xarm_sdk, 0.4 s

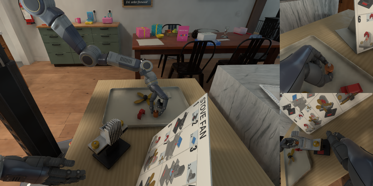R 472 -115 124, -16 94 -29, 84 -3 -54, 29, tips 55 104 74, 27 143 97, 4 154 102, -18 145 97, -40 123 85. L 635 262 26, 2 -58 -82, -100 -4 0, 11, tips 15 -28 124, 15 -64 125, 6 -43 73, -10 -40 65, -21 -39 58. Base. Camera 801 -249 497, -37 74 -56, 90 45 -1
right.set_servo_cartesian([471.9, -114.8, 123.8, -118.0, -51.9, 32.0])
right.set_gripper_position(261)
right.move_thumb(55.4, 103.9, 74.2)
right.move_index(26.7, 143.2, 96.5)
right.move_middle(4.2, 153.5, 101.7)
right.move_ring(-17.8, 144.8, 97.4)
right.move_little(-40.2, 122.6, 84.7)
left.set_servo_cartesian([635.2, 261.5, 25.9, 179.9, -35.2, -87.9])
left.set_gripper_position(96)
left.move_thumb(14.9, -28.0, 123.9)
left.move_index(15.4, -64.1, 125.1)
left.move_middle(6.0, -43.5, 72.9)
left.move_ring(-10.0, -40.4, 64.6)
left.move_little(-21.2, -39.2, 58.4)
base.move(0.0, 0.0, 0.0)

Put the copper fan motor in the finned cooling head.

right.set_servo_cartesian([471.8, -114.8, 123.9, -118.0, -51.9, 32.0])
right.move_thumb(55.2, 104.2, 74.6)
right.move_index(26.6, 143.9, 96.3)
right.move_middle(4.1, 153.7, 101.5)
right.move_ring(-17.8, 144.9, 97.3)
right.move_little(-40.3, 122.6, 84.6)
left.set_servo_cartesian([635.2, 261.2, 39.7, 179.9, -35.3, -87.9])
left.set_gripper_position(0)
left.move_thumb(16.1, -42.4, 120.0)
left.move_index(17.4, -49.0, 120.1)
left.move_middle(6.0, -43.5, 69.0)
left.move_ring(-10.0, -40.4, 60.0)
left.move_little(-21.0, -39.9, 54.8)
